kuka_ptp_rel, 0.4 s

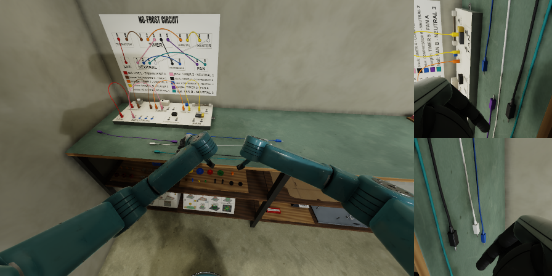R joints 66 25 -76 93 8 -105 39, 558 -233 71, 0 -71 -71, 100 0 0, 14, tips 15 26 124, 15 67 125, 6 43 74. L joints 46 4 -46 87 -26 -104 15, 559 174 71, 0 71 -71, -100 -1 0, 13, tips 15 -27 124, 15 -67 125, 6 -43 74. Torso joints 322. Base. Camera 146 8 525, 74 7 -66, 10 -100 0

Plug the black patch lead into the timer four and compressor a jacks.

R: PTP_REL {A1 2.57, A2 -7.42, A3 0.67, A4 -14.03, A5 -0.23, A6 5.99, A7 -2.49}
R: GRIP(14.2)
L: PTP_REL {A1 4.28, A2 -0.22, A3 2.67, A4 -9.51, A5 2.33, A6 7.20, A7 -0.80}
